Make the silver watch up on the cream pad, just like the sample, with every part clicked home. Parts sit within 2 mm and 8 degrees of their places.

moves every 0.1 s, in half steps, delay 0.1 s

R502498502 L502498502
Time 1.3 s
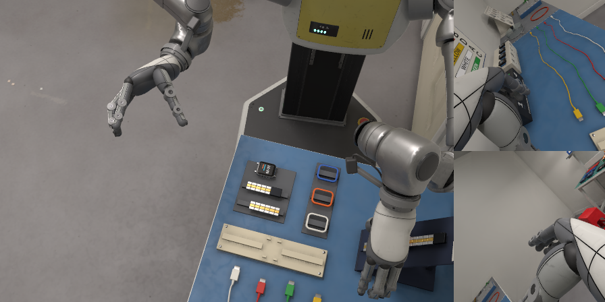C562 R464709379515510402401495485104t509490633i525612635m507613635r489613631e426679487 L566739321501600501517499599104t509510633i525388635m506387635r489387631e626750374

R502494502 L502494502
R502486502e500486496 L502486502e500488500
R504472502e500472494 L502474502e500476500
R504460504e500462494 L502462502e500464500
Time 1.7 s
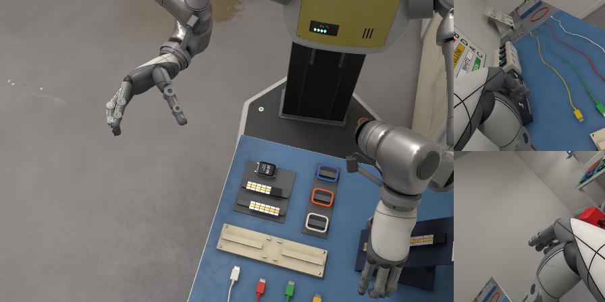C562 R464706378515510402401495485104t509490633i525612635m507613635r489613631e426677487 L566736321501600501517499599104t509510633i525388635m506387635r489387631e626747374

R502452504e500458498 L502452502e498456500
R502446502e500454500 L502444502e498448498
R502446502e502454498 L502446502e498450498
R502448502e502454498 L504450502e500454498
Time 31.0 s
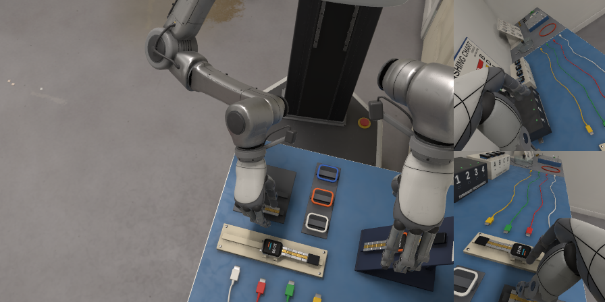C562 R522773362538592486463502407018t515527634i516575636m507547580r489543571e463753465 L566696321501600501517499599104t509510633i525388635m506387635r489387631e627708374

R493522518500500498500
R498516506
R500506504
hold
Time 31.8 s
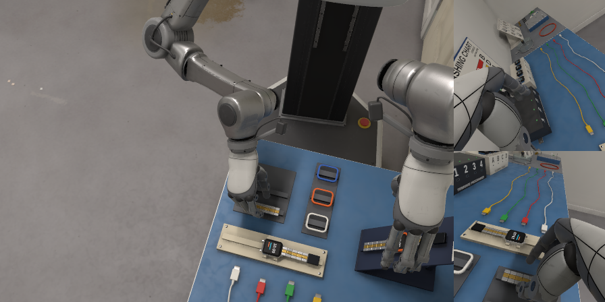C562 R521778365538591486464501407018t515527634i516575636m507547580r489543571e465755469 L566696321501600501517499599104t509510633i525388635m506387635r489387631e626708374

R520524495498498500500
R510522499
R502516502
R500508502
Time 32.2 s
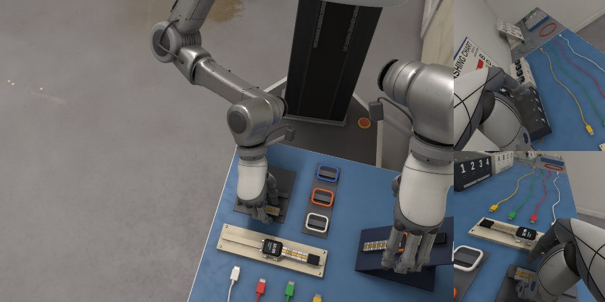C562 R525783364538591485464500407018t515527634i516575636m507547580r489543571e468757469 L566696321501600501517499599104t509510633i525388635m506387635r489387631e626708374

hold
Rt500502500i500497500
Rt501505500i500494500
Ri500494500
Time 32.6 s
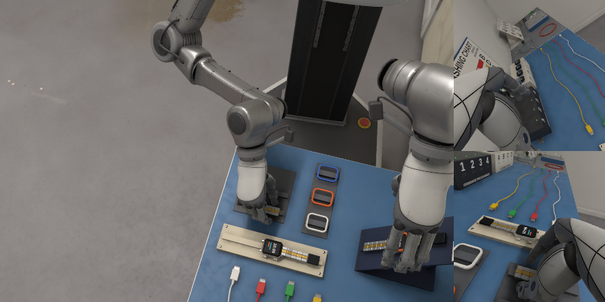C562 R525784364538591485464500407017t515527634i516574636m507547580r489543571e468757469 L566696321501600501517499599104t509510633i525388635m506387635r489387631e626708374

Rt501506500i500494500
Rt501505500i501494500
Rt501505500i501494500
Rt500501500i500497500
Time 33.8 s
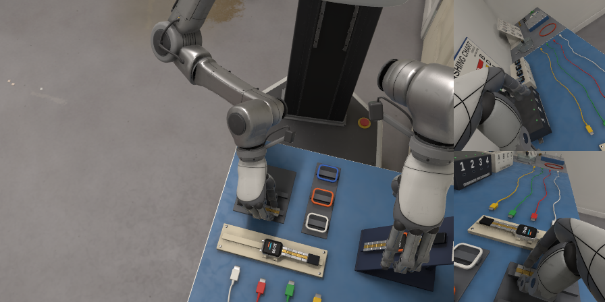C562 R525784364538591485464500407006t516534634i517565635m507548574r489543565e468757469 L566696321501600501517499599104t509510633i525388635m506387635r489387631e626708374

Rt501509498i502491497m500500497r500501497
R500498502t501508498m500500497
R498482502t501508498i501491497m500501497r500501498e489494491
R494460502t501508498r500502499e483488485
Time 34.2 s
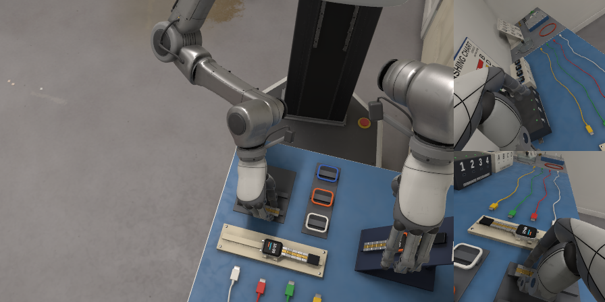C562 R525784364538591486464500407007t516534634i517565636m507548570r489544562e467757469 L566696321501600501517499599104t509510633i525388635m506387635r489387631e626708374

R490440503e479484479
R484432499e477478475
R467446478t501510498e470472468
R451464455t501512497i502489497r500500499
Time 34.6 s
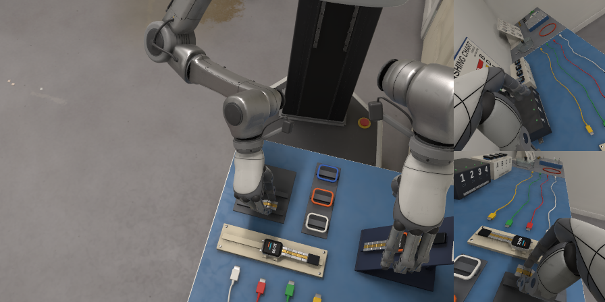C562 R521771364538591485464499407007t516533634i517565635m507549568r489546561e462752464 L566696321501600501517499599104t509510633i525388635m506387635r489387631e626708374

R440484437500498500500t501509498i501492498
R442496433500498500500t501509497i501490497
R461512442t501509497
R486526457t501511497i502488496
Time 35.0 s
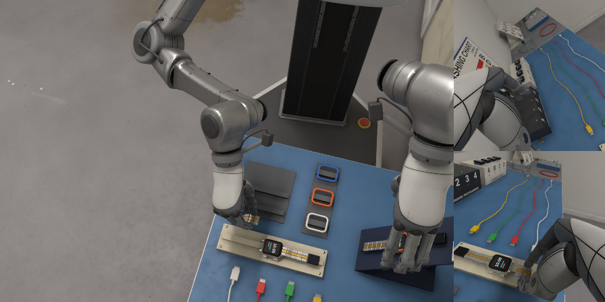C562 R509769350538591486465500406007t516534634i517565636m507549568r489546560e457746456 L566696320501600501517499599104t509510633i525388635m506387635r489387631e626708374

R509534475t501513497i502487496
R523536489t501515496i502485495
R522536497t501513496i502487496
R518532499t501508498i502492498
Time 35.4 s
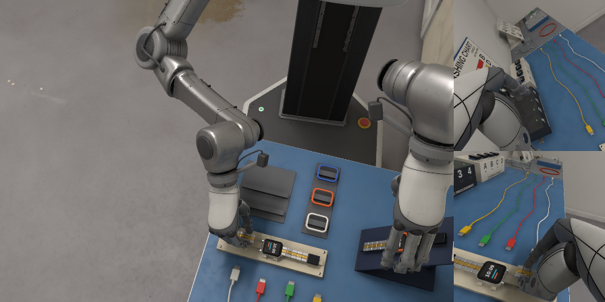C562 R511777345538591486466500406007t516534634i517565636m507549568r489546560e462749455 L566696321501600501517499599104t509510633i525388635m506387635r489387631e626708374

R510524499500498500500t501508498
R506518502t501508498i501491497
R502508502t501508498r500500501
hold
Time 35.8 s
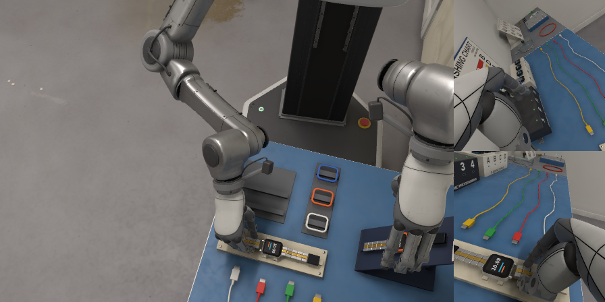C562 R513782345538591487466501406007t516534634i517565636m507549568r489546560e464751455 L566696321501600501517499599104t509510633i525388635m506387635r489387631e626708374

hold
hold
R502498502490500503500
R504498500480498507500e507510518
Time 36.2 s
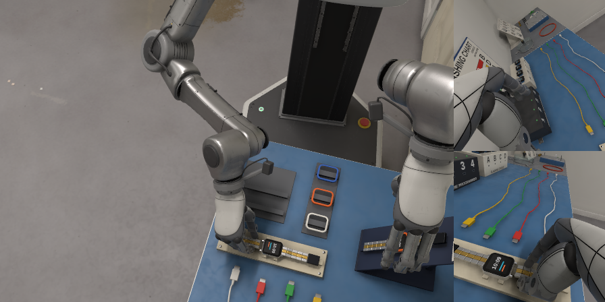C562 R513782344538591484466498406007t516533634i517565636m507549568r489546561e464751456 L566696320501600501517499599104t509510633i525388635m506387635r489387631e626708374

R504496502478498507500t501510497
R506496504478498507500t501512497i502489497r500500499
R506498504480500505500t501513496i502487496
R508498502484500503500t501515496i502485495
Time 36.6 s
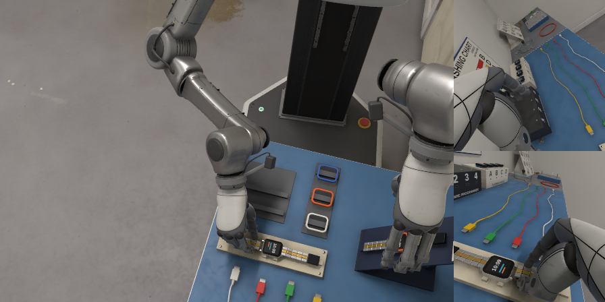C562 R513782344534590472468483407007t516534634i517565636m507549568r489546561e467755462 L566696321501600501517499599104t509510633i525388635m506387635r489387631e626708374

R506500502t502516495i503484494
R504500502t501514496i502485495
R504500504498500500500t501512497i502487496m500500499
R504500506500500500500t501514496i502486495
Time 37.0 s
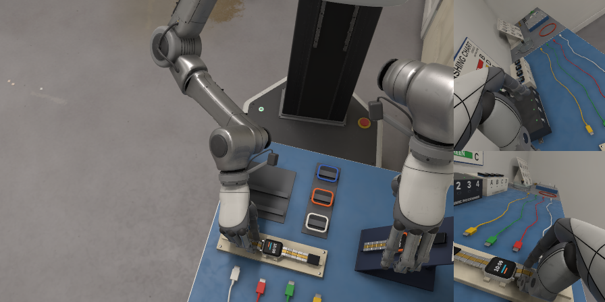C562 R514782344533589468468478408006t516534634i517565636m507549568r489546560e468756464 L566696321501600501517499599104t509510633i525388635m506387635r489387631e626708374

R504500506506500500500t501516495i503483494
R504500502512500497500t501517495i503482494
R502500500516500495500t501515496i503484495
R502500498520500495500t501513496i502486495
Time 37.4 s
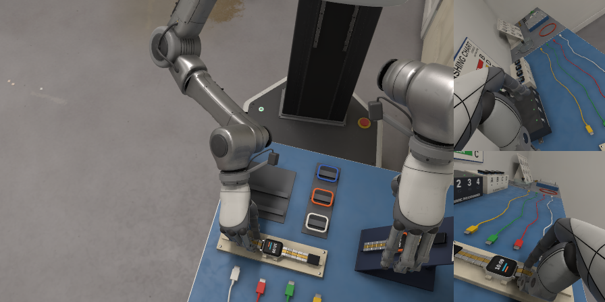C562 R514782345534590472468484407006t516534634i517565636m507549567r489546560e467754461 L566696321501600501517499599104t509510633i525388635m506387635r489387631e626708374

R502502496524498493500t501514496i503484495
R502500494522498493500t501516495i503482493
R502500496514500497500t501517494i503482493
Rt501517494
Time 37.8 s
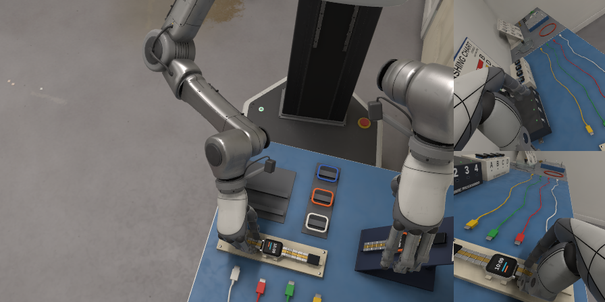C562 R514782344539591486468499405006t516534634i517565636m507549567r489546560e464750454 L566696321501600501517499599104t509510633i525388635m506387635r489387631e626708374

Rt501517495
Rt501517495
R502498500t501517495
Rt501518495i503483494
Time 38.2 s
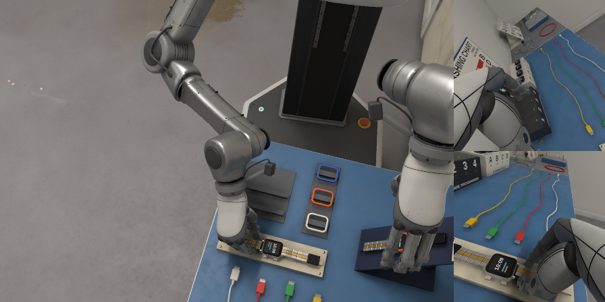C562 R514782344538591487467500406006t516534634i517564635m507549567r489546560e464750454 L566696321501600501517499599104t509510633i525388635m506387635r489387631e627708374

Rt501518495
Rt501518495
R504498504496500500500t502518494
R504498506492500502500t502518494
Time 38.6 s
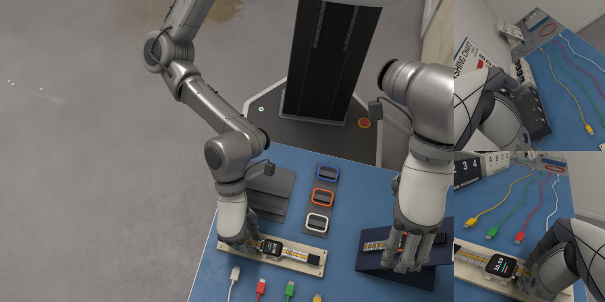C562 R514782344538591486467500405006t516534634i517564635m507549567r489546560e464750455 L566696321501600501517499599104t509510633i525388635m506387635r489387631e627708374

Rt501518495
R504498504t501517495
R504500502t501517495
R504500500502498498500t501517495
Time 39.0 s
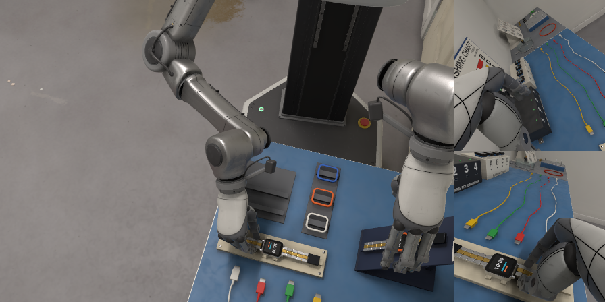C562 R514782344537591484467497406006t516534634i517565635m507549567r489546560e465751456 L566696321501600501517499599104t509510633i525388635m506387635r489387631e627708374

R504500500506496498500t501517495
R504500498t501517495
R504500498502498500500t501517495
Rt501518495
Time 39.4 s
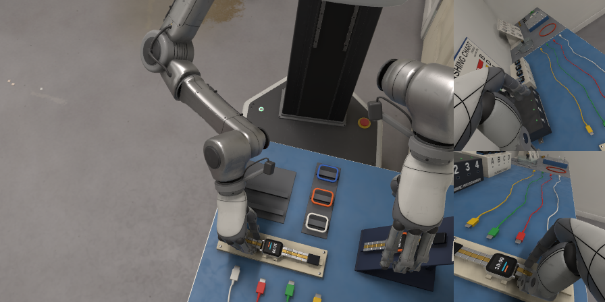C562 R514782344539591487469500405006t516534634i517565635m507549567r489546560e464750454 L566696321501600501517499599104t509510633i525388635m506387635r489387631e626708374

Rt501518495
Rt501518495
Rt501518494
R500498502500502500500t501518494
R498496502500504500500t501518494
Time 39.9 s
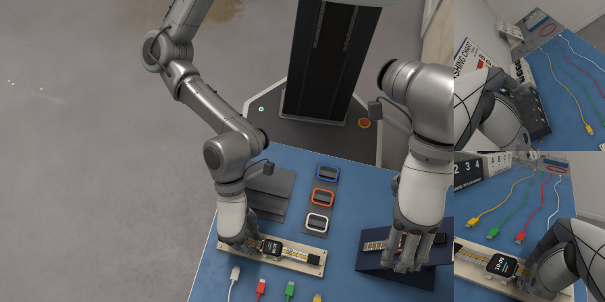C562 R514782344539591488469500405006t516534634i517565635m507549567r489546560e464750454 L566696321501600501517499599104t509510633i525388635m506387635r489387631e626708374

R496496502t501517494e496496496
R496496502t501512496i502487496
Rt500508498i501492498
Rt500508498m500500501
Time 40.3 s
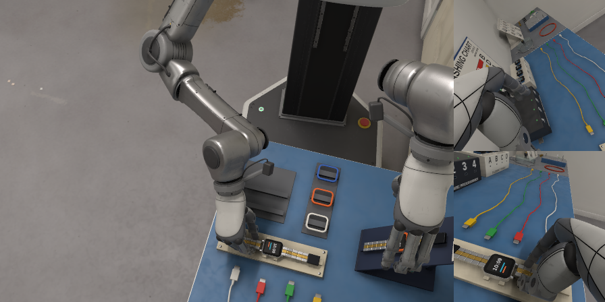C562 R513782344539591487467500405007t516534634i517565636m507549567r489546560e463749454 L566696321501600501517499599104t509510633i525388635m506387635r489387631e627708374

Rt500508498i501491497
Rt500508498r500500501
R500498502498500500500t500508498
R502498504490498503500t500509498
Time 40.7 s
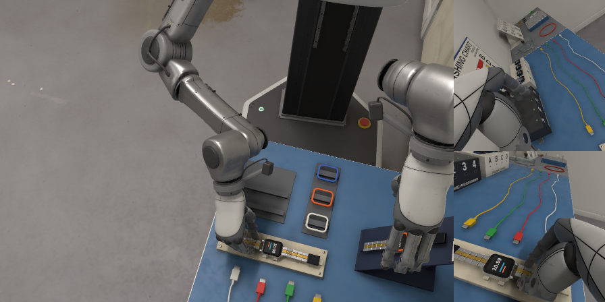C562 R513782344539591487467500405007t516533634i517565635m507549568r489546561e463750455 L566696321501600501517499599104t509510633i525388635m506387635r489387631e626708374

R502498504482496507500t500509498
R504498504478496507500t500510497
R506498504478496507500t500510497
R506498502480496505500t501512497i502489497r500500499
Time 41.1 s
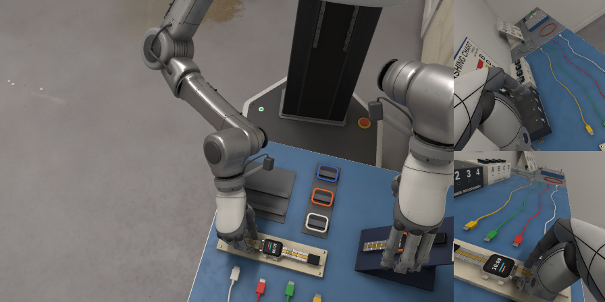C562 R513782344535591476470487405007t516534634i517565635m507549568r489546561e465753460 L566696321501600501517499599104t509510633i525388635m506387635r489387631e626708374

R506498502484498505500t500513497i502487496
Rt501514496i503485495
R506500504t501516495i503483494
R504500504t500514496i502485495m500500499
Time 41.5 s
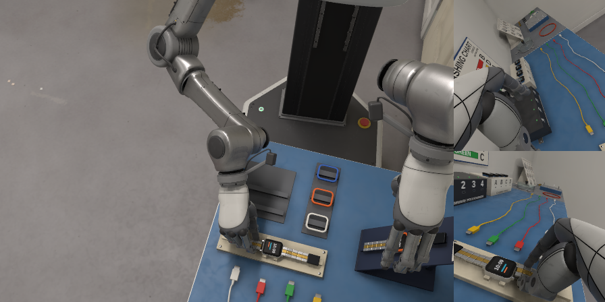C562 R514782344533589469472478407006t516534634i517565636m507549568r489546560e467755463 L566696321501600501517499599104t509510633i525388635m506387635r489387631e626708374

R504500506t500511497i501486496
R502500504504500498500t500509497i501488496
R502500502510500497500t500507498i502489497
R500500500518500495500t500506498i502490497
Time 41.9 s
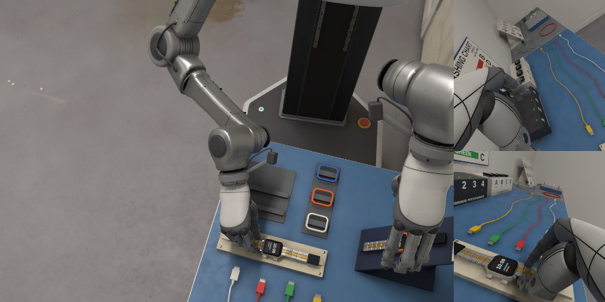C562 R515782344534589471472480406006t516535634i517566636m507549567r489546560e466754462 L566696321501600501517499599104t509510633i525388635m506387635r489387631e626708374

R500502498522500495500t500507498m500500501
R500500496522500495500t500507498e480472459
R500500496522500495500t500507498r500500501
R500500496514500495500t500507499
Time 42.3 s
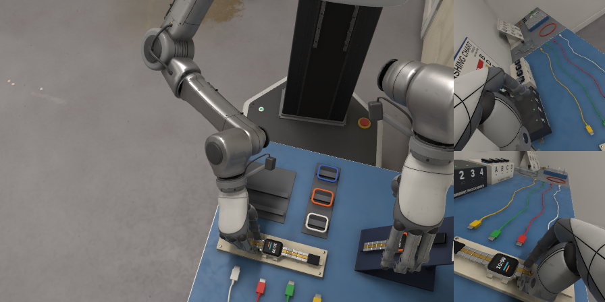C562 R514782344538591485471496404007t516534634i517565636m507549568r489546560e462749454 L566696321501600501517499599104t509510633i525388635m506387635r489387631e627708374

Rt500508498
Rt500510498i501489497
Rt501512497i502487496r500500499
Rt500508498i501491497
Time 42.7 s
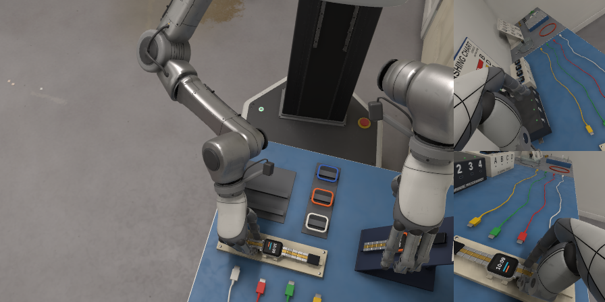C562 R514782344539591489471500404007t516534634i517565636m507549568r489546561e462748453 L566696321501600501517499599104t509510633i525388635m506387635r489387631e627708374

Rt500508498
Rt500508498
Rt500508498r500500501
Rt500506498i501493498
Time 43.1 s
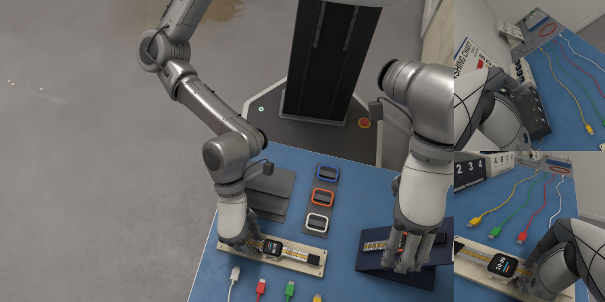C562 R514782344539591488471500404007t516533634i517565636m507549568r489546561e462748453 L566696321501600501517499599104t509510633i525388635m506387635r489387631e627708374

Rt500502500i500498500r499500500
Rt500499500i500501500r500500499
hold
Rt500499500
Rt500499500i500501500
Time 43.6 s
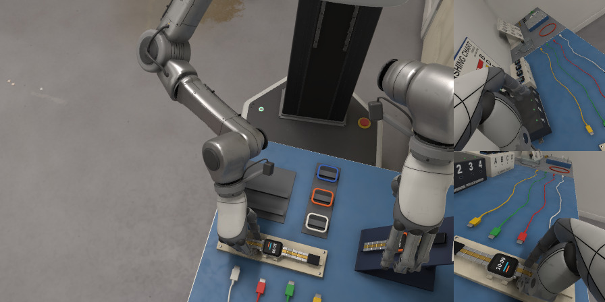C562 R514782344539591488471500404009t516532634i517567636m507549568r489546560e462748453 L566696321501600501517499599104t509510633i525388635m506387635r489387631e626708374

Rt500496500i500503500
Rt499492500i500508500m500499503r500499503
Rt498491500m500498505r500498506
Rt499492500m499499508r500497507
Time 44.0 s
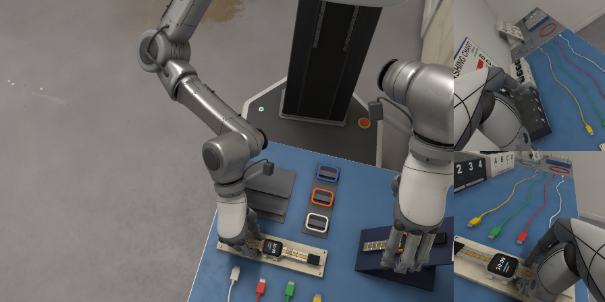C562 R514782344539591488471500404016t515528634i517573636m507548570r489545562e462748453 L566696321501600501517499599104t509510633i525388635m506387635r489387631e626708374

Ri499501500m499500507r500499506
Rm500500503r500500505
R500498502m500500502
R498488502m500500502r500500502
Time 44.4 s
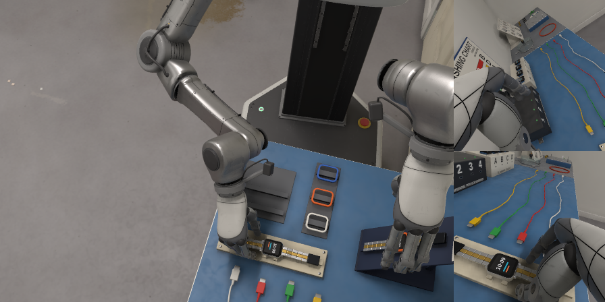C562 R514782344539591489471500404022t514523634i516575636m507547577r489544570e462748453 L566696321501600501517499599104t509510633i525388635m506387635r489387631e626708374

R496478504t500499500
R494476504t500503500m500500502
R494478502t501504500
Rt501504500
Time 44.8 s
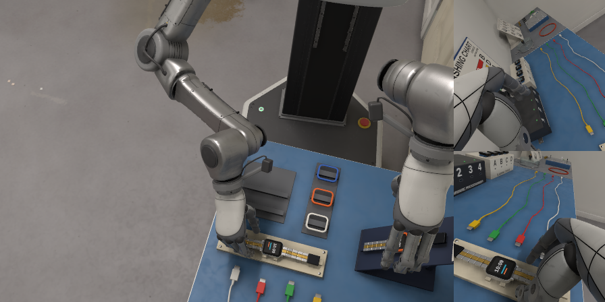C562 R513779344539591488471500404021t514523634i516575636m507547579r489543571e460747453 L566696321501600501517499599104t509510633i525388635m506387635r489387631e626708374

hold
R502498502
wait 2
Rt499496501i500505501
Rt497485502i499517501
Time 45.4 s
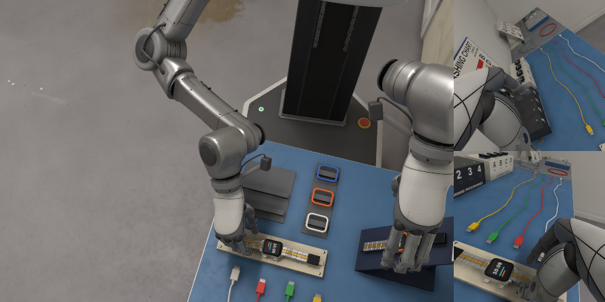C562 R513778344539591488471500404019t515526634i516576636m507546580r489543571e460747453 L566696321501600501517499599104t509510633i525388635m506387635r489387631e626708374

Rt496473501i500526500
Rt495471498i500526498
Rt497479497i501519497
hold
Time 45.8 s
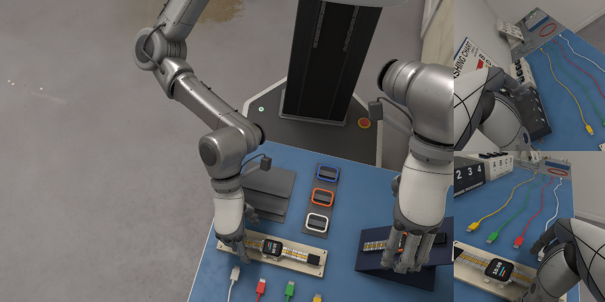C562 R513778344539591488471500404063t510497635i516606636m507547580r489543571e460747453 L566696321501600501517499599104t509510633i525388635m506387635r489387631e626708374

hold
hold
hold
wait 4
R504498502496488506500t501505501i500492501
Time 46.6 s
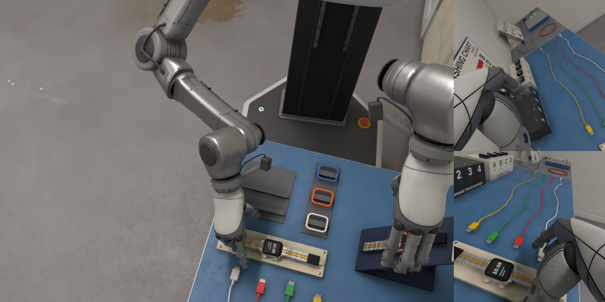C562 R513778344539591488471500404073t509490633i516612634m507547580r489543571e460747453 L566696321501600501517499599104t509510633i525388635m506387635r489387631e626708374

R508496500493476512500t501509501i500489501
R512496497491464517500t502511501i500488501
R516498497489452523500t502510500i500490499
R518496497485446525500t502509499i500490496
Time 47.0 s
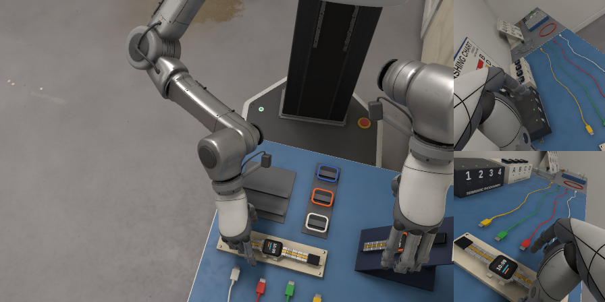C562 R515778344530595491497492400053t511502634i516597635m507547580r489543571e455741449 L566696321501600501517499599104t509510633i525388635m506387635r489387631e627708374

R518496499485444525500t502509496i500490492
R518496499485442527500t502509493i500492492
R518496499485442527500t503509490
R520496499485444527500t501503495i500497496
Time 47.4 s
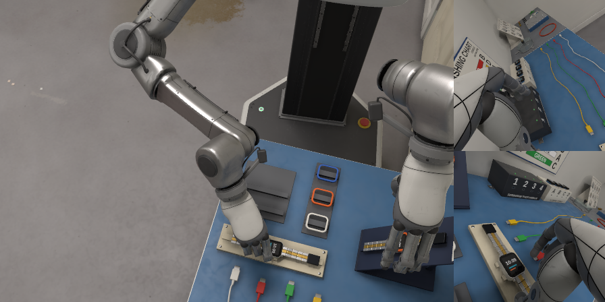C562 R518778343514598490541485410034t513515627i517585626m507547580r489543571e448730442 L566696321501600501517499599104t509510633i525388635m506387635r489387631e627708374

R520496499485442527500t501503496
R518496501485442525500t500501502i500497500
R516496501485444525500t500499501i499500500
R518496501485442527500t500501499i500501500
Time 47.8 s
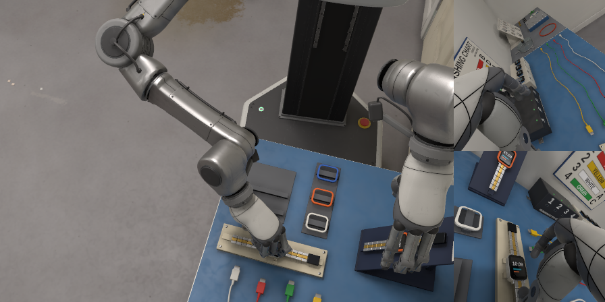C562 R522778342500598481577487437031t514517626i516582625m507547580r489543571e445717432 L566696321501600501517499599104t509510633i525388635m506387635r489387631e627708374

R516498501487444527500t500504499i501496498m500500499r500500499e503424440
R514498501489450523500t500501499i500501500m500501500r500500501
R510500501491460519500t500500498i500501500
R508508504495478510500m500500501
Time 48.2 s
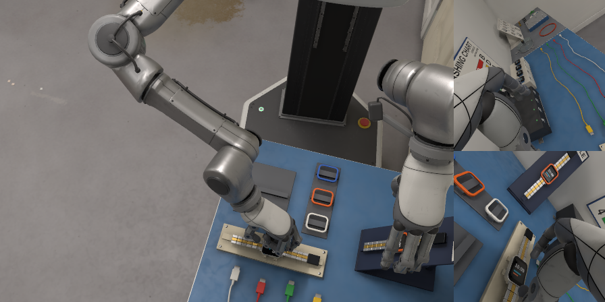C562 R524778342492595470595498470030t514518624i516582624m507547580r489543572e446704423 L566696320501600501517499599104t509510633i525388635m506387635r489387631e626708374

R506516504498492504500t500500499
R504512502r500500499
hold
hold
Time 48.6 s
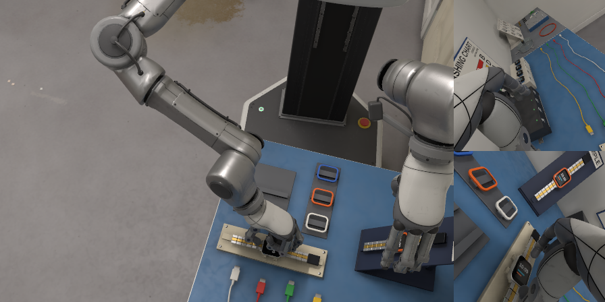C562 R524780341492595469596500473030t514518623i517583624m507547580r489543571e447704422 L566696321501600501517499599104t509510633i525388635m506387635r489387631e626708374

R502498504
R502500504
R504506504
R506512506
R506512504502500500500
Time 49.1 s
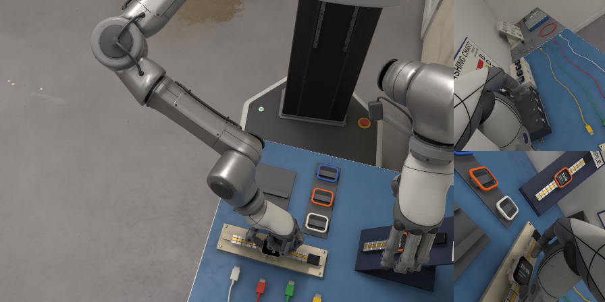C562 R525782342492595469596500473030t514518623i517583624m507547580r489543571e447706422 L566696321501600501517499599104t509510633i525388635m506387635r489387631e626708374

R502508502
R500506502
R500508502
Ri500501501
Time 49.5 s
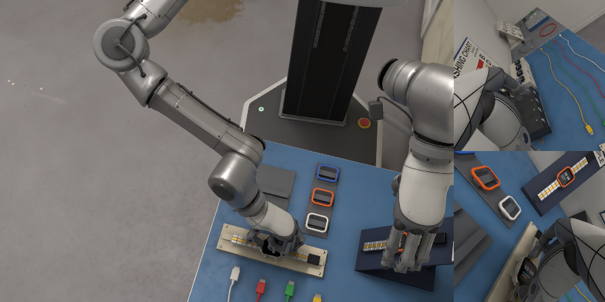C562 R525783342492595470596500473030t514518622i516582623m507547580r489543571e448706422 L566696321501600501517499599104t509510633i525388635m506387635r489387631e626708374

hold
hold
Ri500502502
hold
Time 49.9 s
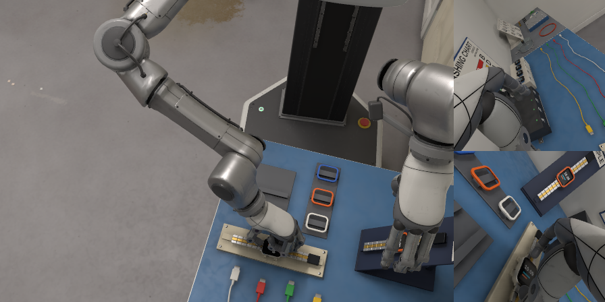C562 R525783342492595470596499473030t514518622i516582623m507547580r489543571e448706422 L566696321501600501517499599104t509510633i525388635m506387635r489387631e626708374

Ri500503502
Rt500501501
R500508502
hold
